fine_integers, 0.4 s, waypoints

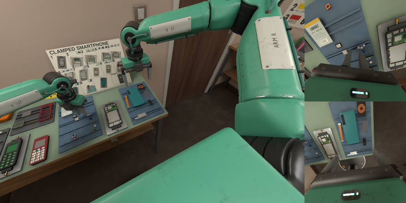R 566 -172 197, 0 -1 -100, -1 -100 1, 110. L 616 150 53, 0 0 -100, -50 -87 0, 23. Base. Camera 127 -35 552, 60 -29 -75, -44 -90 0
56577,-17197,19721,31288,-217,31,11000,61637,14988,5328,-30313,8095,-16,2300,0,0,0

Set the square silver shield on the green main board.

56577,-17156,19723,31294,-217,30,11000,61606,19001,3996,-31379,-628,-2,2300,-2,1,-1
